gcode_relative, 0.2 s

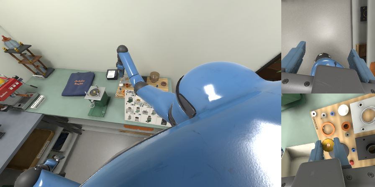R 677 -293 1045, 5 17 -98, 65 -76 -10, 25. L 375 387 920, 29 18 -94, 50 -86 -1, 94. Base. Head -38 55. Camera 87 -44 1636, 45 -35 -82, -62 -79 0

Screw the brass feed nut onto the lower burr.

T1 G91 G1 X4.1 Y46.6 Z4.9 A1.8 B-1.0 C6.0 S17.3
